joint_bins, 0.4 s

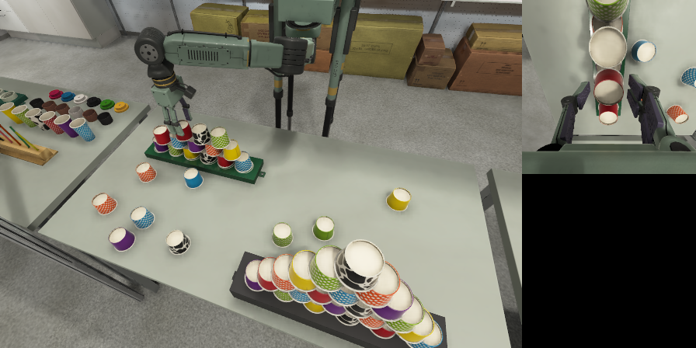R joints -12 112 85 75 -110 -100 24, 734 -271 997, 0 0 -100, 100 0 0, 62. Torso joints 608. Base. Camera 1234 217 1517, -57 -26 -78, -33 94 -7

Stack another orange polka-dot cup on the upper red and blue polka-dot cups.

137 136 129 107 124 120 138 132 128 128 128 128
